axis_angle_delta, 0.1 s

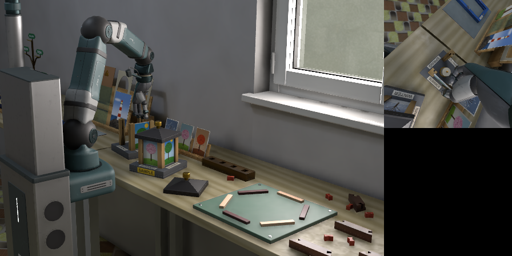R 449 199 156, -3 -60 -80, 5 80 -60, 8, tips 16 45 123, 23 67 97, 5 70 104. Base. Camera -761 -1630 710, 60 76 -26, 79 -62 1

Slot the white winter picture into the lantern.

position: 2.6 0.1 1.9; rotation: 0.00 0.02 -1.00 14.7; gripper: 0.8; thumb: 0.0 0.0 0.0; index: 0.0 0.0 0.0; middle: 0.0 0.0 0.0
base: 0.0 0.0 0.0
